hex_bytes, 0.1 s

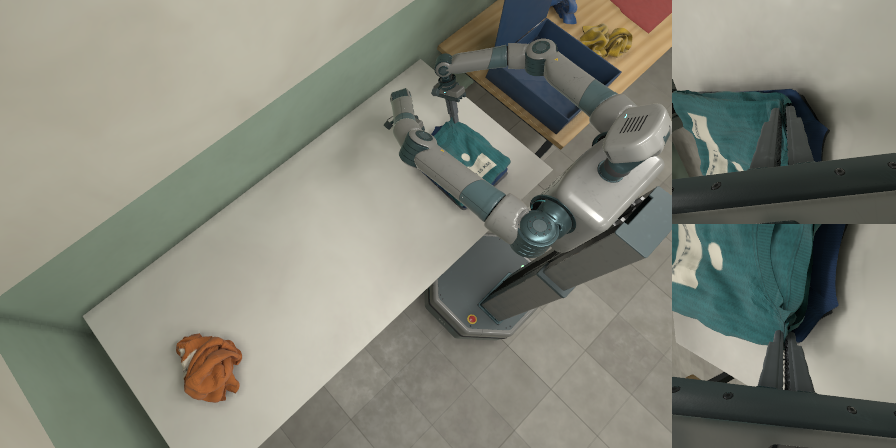R 504 1556 1055, 34 86 -37, -58 50 64, 3. L 327 1555 896, 34 86 -38, -58 51 64, 8. Base. Camera 2425, -1 94 35, 100 1 0

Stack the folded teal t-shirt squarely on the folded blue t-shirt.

800800800800800800FFF800800800800800800F72800800800
